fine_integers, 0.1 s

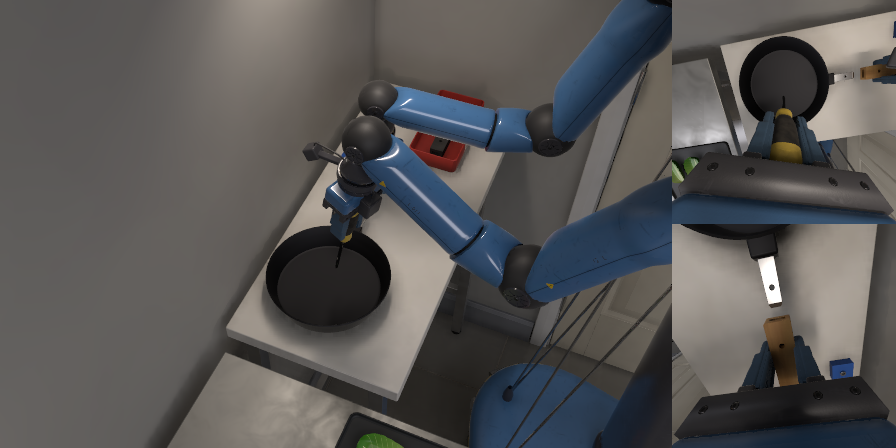R 519 -242 65, 0 0 -100, 96 -28 0, 30. L 548 8 222, 15 -7 -99, -60 -80 -3, 30. Camera 429 885 1279, 10 -64 -77, -99 -13 -2
51881,-24157,6487,-25158,-18787,-17,2966,54792,835,22159,29509,-9789,2663,2978

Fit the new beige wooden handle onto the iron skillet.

51857,-24073,6052,-25158,-18797,-10,1977,54762,848,22171,29508,-9791,2670,2000
